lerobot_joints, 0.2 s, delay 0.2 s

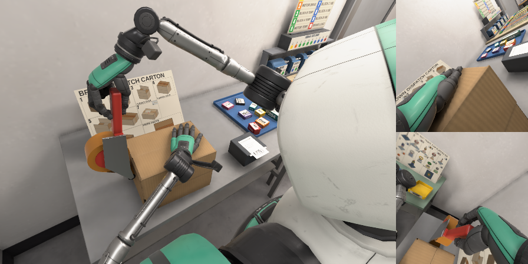R joints 95 2 -61 67 90 -81 -16, 489 149 384, -2 1 -100, 16 99 0, 16, tips 15 28 125, 25 59 125, 7 60 125, -10 43 56, -22 41 51. L joints 37 30 -59 118 10 -53 38, 465 -60 138, 34 -24 -91, -73 54 -42, 30, tips 56 -103 74, 27 -143 97, 5 -153 102, -18 -145 97, -40 -123 85. Torso joints 281. Base. Camera 48 226 692, 59 -46 -66, -56 -82 7
{"right_j1.pos": 95.1, "right_j2.pos": 2.2, "right_j3.pos": -61.1, "right_j4.pos": 67.1, "right_j5.pos": 90.3, "right_j6.pos": -81.2, "right_j7.pos": -16.3, "right_grip.pos": 17, "right_thumb_x.pos": 14.7, "right_thumb_y.pos": 28.2, "right_thumb_z.pos": 124.8, "right_index_x.pos": 24.9, "right_index_y.pos": 58.7, "right_index_z.pos": 125.4, "right_middle_x.pos": 6.9, "right_middle_y.pos": 60.1, "right_middle_z.pos": 124.5, "right_ring_x.pos": -9.7, "right_ring_y.pos": 43.1, "right_ring_z.pos": 55.6, "right_little_x.pos": -22.3, "right_little_y.pos": 41.5, "right_little_z.pos": 50.6, "left_j1.pos": 37.4, "left_j2.pos": 30.1, "left_j3.pos": -59.3, "left_j4.pos": 117.9, "left_j5.pos": 9.5, "left_j6.pos": -53.2, "left_j7.pos": 38.4, "left_grip.pos": 31, "left_thumb_x.pos": 56.1, "left_thumb_y.pos": -103.4, "left_thumb_z.pos": 74.1, "left_index_x.pos": 26.5, "left_index_y.pos": -143.2, "left_index_z.pos": 97.2, "left_middle_x.pos": 4.6, "left_middle_y.pos": -153.3, "left_middle_z.pos": 101.7, "left_ring_x.pos": -17.7, "left_ring_y.pos": -145.4, "left_ring_z.pos": 97.0, "left_little_x.pos": -39.5, "left_little_y.pos": -123.0, "left_little_z.pos": 84.9, "t1.pos": 281.4, "forward.pos": 0.0, "left.pos": 0.0, "turn_left.pos": 0.0}

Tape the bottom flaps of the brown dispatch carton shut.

{"right_j1.pos": 97.6, "right_j2.pos": 1.2, "right_j3.pos": -60.6, "right_j4.pos": 65.3, "right_j5.pos": 90.4, "right_j6.pos": -83.0, "right_j7.pos": -15.9, "right_grip.pos": 1, "right_thumb_x.pos": 17.6, "right_thumb_y.pos": 63.0, "right_thumb_z.pos": 109.8, "right_index_x.pos": 21.3, "right_index_y.pos": 44.1, "right_index_z.pos": 119.8, "right_middle_x.pos": 4.9, "right_middle_y.pos": 44.8, "right_middle_z.pos": 117.3, "right_ring_x.pos": -10.1, "right_ring_y.pos": 43.0, "right_ring_z.pos": 56.0, "right_little_x.pos": -22.1, "right_little_y.pos": 41.5, "right_little_z.pos": 50.5, "left_j1.pos": 37.9, "left_j2.pos": 29.6, "left_j3.pos": -59.8, "left_j4.pos": 116.8, "left_j5.pos": 10.6, "left_j6.pos": -54.7, "left_j7.pos": 37.9, "left_grip.pos": 15, "left_thumb_x.pos": 55.3, "left_thumb_y.pos": -103.4, "left_thumb_z.pos": 75.4, "left_index_x.pos": 23.5, "left_index_y.pos": -137.2, "left_index_z.pos": 102.4, "left_middle_x.pos": 5.6, "left_middle_y.pos": -147.8, "left_middle_z.pos": 108.0, "left_ring_x.pos": -17.8, "left_ring_y.pos": -144.8, "left_ring_z.pos": 97.9, "left_little_x.pos": -39.9, "left_little_y.pos": -122.8, "left_little_z.pos": 85.3, "t1.pos": 281.2, "forward.pos": 0.0, "left.pos": 0.0, "turn_left.pos": 0.0}
